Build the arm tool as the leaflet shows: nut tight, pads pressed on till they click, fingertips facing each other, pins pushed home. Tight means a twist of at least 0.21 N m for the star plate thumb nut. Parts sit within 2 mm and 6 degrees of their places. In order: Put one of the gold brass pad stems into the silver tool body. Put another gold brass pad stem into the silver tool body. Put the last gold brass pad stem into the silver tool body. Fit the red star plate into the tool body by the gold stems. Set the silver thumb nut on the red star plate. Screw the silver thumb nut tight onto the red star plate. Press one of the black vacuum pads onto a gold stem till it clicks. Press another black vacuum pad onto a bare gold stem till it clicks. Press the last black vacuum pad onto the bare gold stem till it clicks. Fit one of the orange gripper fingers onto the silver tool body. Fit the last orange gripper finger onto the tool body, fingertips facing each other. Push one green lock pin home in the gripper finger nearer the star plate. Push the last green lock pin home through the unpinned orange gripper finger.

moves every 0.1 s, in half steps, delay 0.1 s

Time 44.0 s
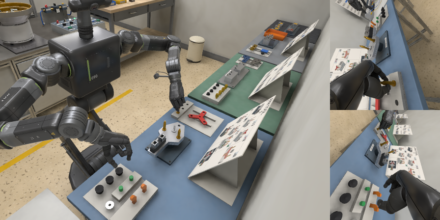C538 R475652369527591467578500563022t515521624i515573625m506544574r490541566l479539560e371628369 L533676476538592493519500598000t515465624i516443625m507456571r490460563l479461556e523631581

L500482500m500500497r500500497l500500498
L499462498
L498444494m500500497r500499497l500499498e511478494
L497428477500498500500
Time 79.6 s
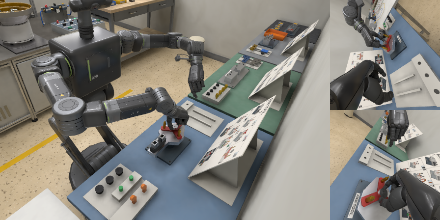C538 R524662428499600500583501556012t514528624i515565625m506543568r491540560l479539554e435612380 L554651478539591485536500593029t515484625i515423625m507457574r490460566l478461559e526624579

R496498501500584500500e507494505
R497498500500592500500t504516495m500500497l500501498e524530514
R497498500499600498500m500501498r499501499
R497498500499608498500
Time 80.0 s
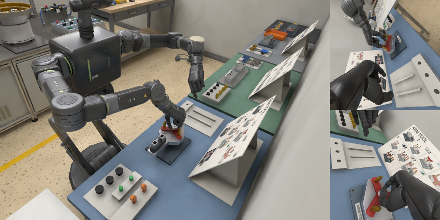C538 R524662427499600500600501499011t514528624i515566625m506543565r491541557l479541552e436610380 L554651478539591485536500593029t515484625i515423625m507457574r490460566l478461559e526624579

R497496500497614500500
R498498501498616501500m500501499r500501499l500501499e573482572
R498498501498616501500
R496496501497616500500e572486589
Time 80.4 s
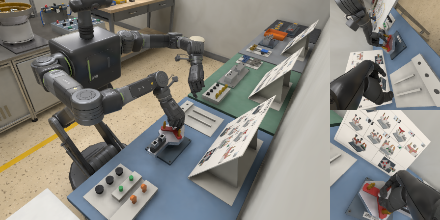C538 R524663427500600501569501427012t515528624i515565625m506545563r490542556l478541551e448610391 L554651478539591485536500593029t515484625i515423625m507457574r490460566l478461559e526624579

R496498501497618500500e565482594
R497496500497618500500
R497496500500606500500e547504583
R497496500500564500500
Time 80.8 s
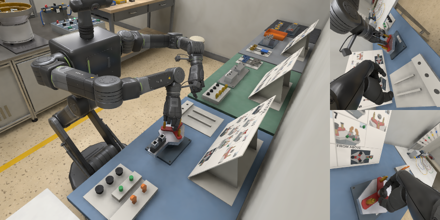C538 R524662427500600500492500400013t515528624i515565625m506545562r490542556l478542551e461608409 L554651478539591485536500593029t515484625i515423625m507457574r490460566l478461559e526624578

hold
hold
R497496500500500500500
hold
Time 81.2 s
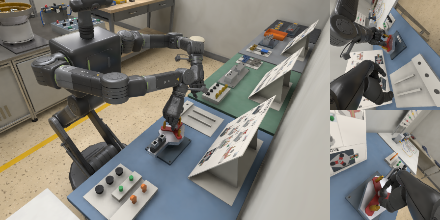C538 R524662427500600500464500407013t514527624i515565625m506545562r490542556l478542551e464608415 L554651478539591485536500593029t515484625i515423625m507457574r490460566l478461559e526624578

hold
R497494500t503512497i502487496r500501500
R497492500500498500500t501503499i501496499r500501500
R497486500500490500500t500499500i500501500r500499500
